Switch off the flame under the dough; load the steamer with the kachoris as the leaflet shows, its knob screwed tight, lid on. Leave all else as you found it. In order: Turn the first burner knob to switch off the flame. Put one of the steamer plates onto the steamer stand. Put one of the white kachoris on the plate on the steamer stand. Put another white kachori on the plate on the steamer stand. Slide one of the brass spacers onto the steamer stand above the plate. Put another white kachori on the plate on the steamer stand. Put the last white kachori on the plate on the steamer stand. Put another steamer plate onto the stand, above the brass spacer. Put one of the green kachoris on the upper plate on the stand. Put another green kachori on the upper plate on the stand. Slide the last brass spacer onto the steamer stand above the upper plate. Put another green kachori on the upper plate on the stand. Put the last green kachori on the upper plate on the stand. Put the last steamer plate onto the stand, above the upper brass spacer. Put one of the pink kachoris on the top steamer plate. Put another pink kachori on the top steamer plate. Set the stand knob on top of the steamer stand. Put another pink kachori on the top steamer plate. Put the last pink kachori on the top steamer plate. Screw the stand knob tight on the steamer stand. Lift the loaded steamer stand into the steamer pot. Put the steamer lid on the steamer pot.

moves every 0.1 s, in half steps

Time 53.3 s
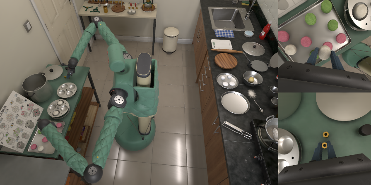C553 R307868581451587491482500598016e389781693 L317853423483596521577500564040e422811330

L515496606e425464522
L515496608
L513496607
L513498609
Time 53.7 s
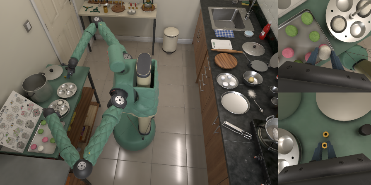C553 R307868581451587491482501598016e389782693 L319853446482596521577500564040e406803335

L513496605
L515496606500502500500e407456548
L513496607
L512500599
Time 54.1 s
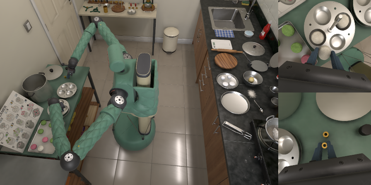C553 R307868581451587491482500598016e389781693 L321853466483596521577500564040e387794345

L513506585
L510510552
L505514521e475498516
Le489498508
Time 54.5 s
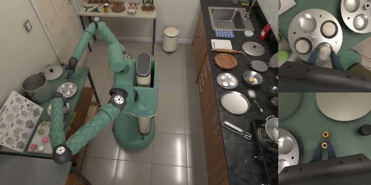C553 R307868581451587491482501598016e389781693 L323856481483596521577500564040e376792352

hold
hold
hold
R502500500 L502498500
L502500498
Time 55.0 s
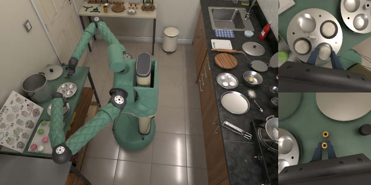C553 R307868581451587491482501598016e389781693 L323857481483596521577500563040e376791352

hold
hold
hold
L504504501
L504512499
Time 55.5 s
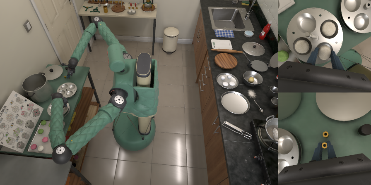C553 R307868581451587491482500598016e389781693 L323857481483596521577500563040e377792352

L504512499
L504506499500500500518
L504502501
hold
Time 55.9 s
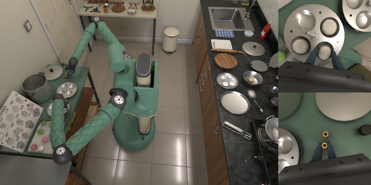C553 R307868581451587491482500598016e389781693 L324860481483596521577500563055e377793352

hold
hold
hold
hold
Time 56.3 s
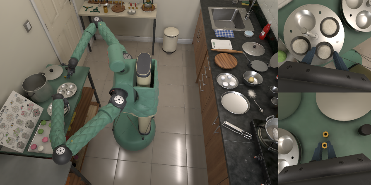C553 R307868581451587491482500598016e389781693 L324860481483596521577500563058e377793352

hold
R502456500 L492470472498500500500
R502410500e518464499 L483448443496500497500
R504388499e523454498 L477458417494500497500
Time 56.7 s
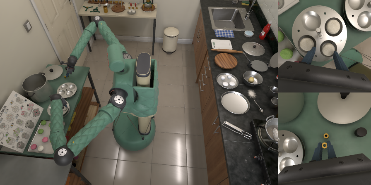C553 R307859581451587490482501598016e392778693 L322855475484597520577500563058e382793349

R505390495502498500500e519456497 L471484402493500495500
R503396484502490500500e511460492 L467498393493498493500
R503402472500482500500e506462489 L465500393493498493500
R507418457500474500500 L465498393493500495500
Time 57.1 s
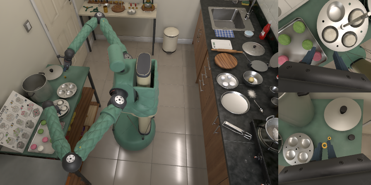C553 R308837578452587488475500597016e397768692 L315853453488598515577499564058e394797341

R513440445500468500500 L466496395491500494500
R513462443498464500500 L468498398491498494500e529510486
R511476443498464500500e475496482 L466498399491498494500e524506490
R513488443500464502500e469496479 L466496397491500494500e520510491
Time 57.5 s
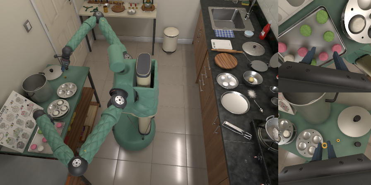C553 R310828565457587476452500588016e394765689 L307853430493599510577499564058e403801337

R514492441500464502500e465500478 L466496395491500494500e515510492
R513496443498464500500e463506478 L468496396490498496500e511508496
R513496445498464500500 L468496398490500496500e507506497
R515496446500466500500 L468500400493500495500e500502500
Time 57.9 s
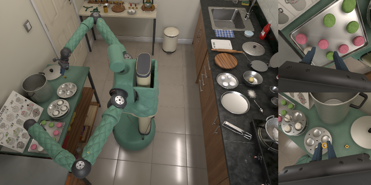C553 R312827552464587465430500571016e387765685 L300853407497600504577500564058e407803335

R514498452500468500500 L471508406493498495500
R510498463498476500500 L479528432494498497500
R507498479498486500500 L490544462494500499500
R505498493500494500500 L496540487
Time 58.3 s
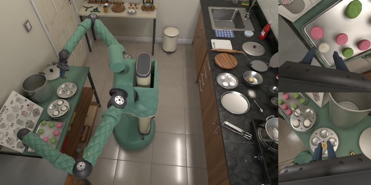C553 R314827544471587459418500558016e382766681 L295860391500600501576500565058e409805334

R504496501 L500524500
L502508502500500500500
hold
hold
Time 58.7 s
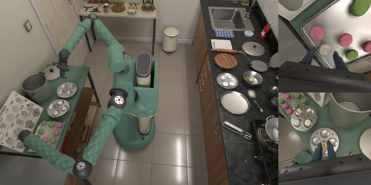C553 R314827544472587459418500557016e382766681 L295863391500600500576500565058e408806334

hold
hold
hold
L503494505
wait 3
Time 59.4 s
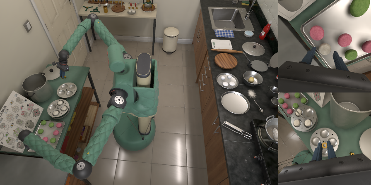C553 R314827544472587459418500557016e382766681 L295863391500600500576500565058e408806334

L503512505500500500497
L505526505
L504528503
L502516502500500502497
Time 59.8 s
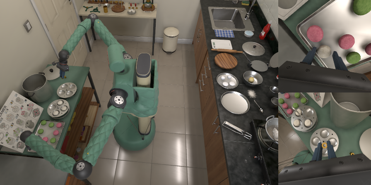C553 R314827544472587459418500557016e382766681 L295868391500600500576500565052e408807334

L502508502
L504504501500500500497
L502500500
L502498502500500500497
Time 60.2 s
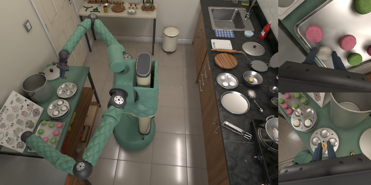C553 R314827544472587459418500557016e382766681 L295870392500600500576500565047e408808334

L502496502
hold
L502496500500500500497
hold
hold
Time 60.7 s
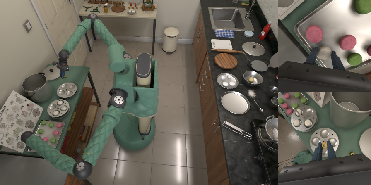C553 R314827544472587459418500557016e382766681 L295870392500600500576500565044e408808334

hold
hold
L502496502500500500497
L502496502500500500496
hold
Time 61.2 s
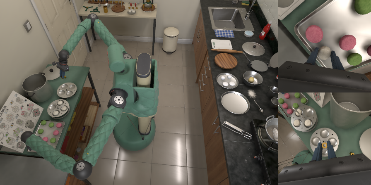C553 R314827544472587459418500557016e382766681 L295870392500600500576500565041e408807334

hold
L501450504e493484503
L502408512e485474508
L501412545e469472513
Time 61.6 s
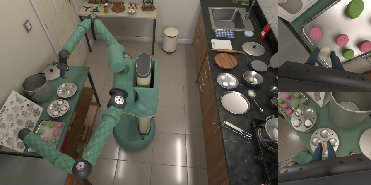C553 R314827544472587459418500557016e382766681 L295858394500600500576500565040e408805335

L499446579e452470521
L498476601
L496490609
L498496611
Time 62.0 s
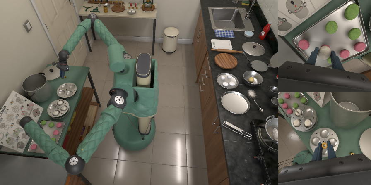C553 R314827544472587459418500557016e382766681 L294854415500600500576500565040e398799339

L500496611500502500500e429470539
L498496611e426466545
L498494613e423470548
L498498611e423476552
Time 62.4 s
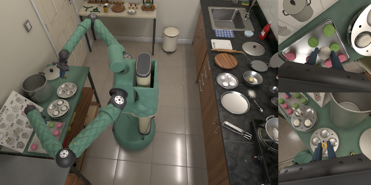C553 R314827544472587459418500557016e382766681 L293854436500600500577500564040e383793348

L498498609e424478555
L498496613e421480560
R502496500 L498494613e420478566
L498496609e426478567
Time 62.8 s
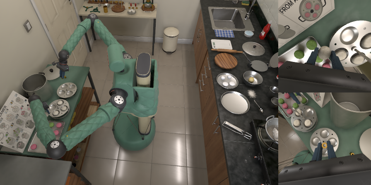C553 R314827544472587459418500557016e382766681 L292854460500600500577500564040e368788360

L501498608e428480571
L516500600502502500500e439486563
L530502580
L525510547
